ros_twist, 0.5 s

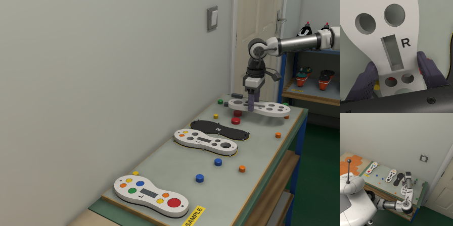R 709 -21 87, 1 0 -100, -47 88 -1, 61. Base. Camera -97 833 623, 78 -45 -44, -53 -85 -5

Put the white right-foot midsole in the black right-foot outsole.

twist: {linear: {x: 0.000, y: 0.069, z: 0.000}, angular: {x: 0.00, y: 0.00, z: 1.38}}
gripper: {position: 0.054}
cmd_vel: {linear: {x: 0.000, y: 0.000}, angular: {z: 0.000}}
